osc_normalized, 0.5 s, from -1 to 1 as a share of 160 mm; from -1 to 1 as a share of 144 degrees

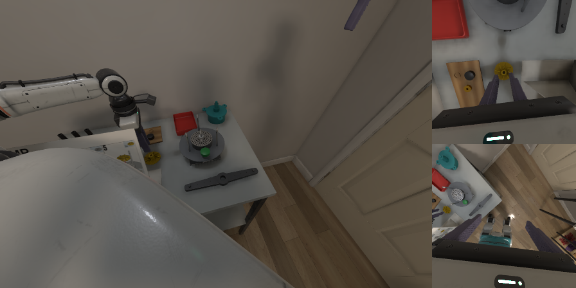R 439 -31 1335, 0 0 -100, 0 -100 0, 128. L 289 498 925, 0 -1 -100, -55 -83 0, 30. Base. Head 35 48. Camera 134 45 1364, 55 38 -74, 57 -82 0

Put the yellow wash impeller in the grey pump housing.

[0.000, 0.000, 0.000, 0.000, 0.000, 0.000, -1.00, -0.029, 0.022, -0.078, 0.003, 0.000, -0.002, 0.53, 0.000, 0.000, 0.000, 0.000, 0.000]
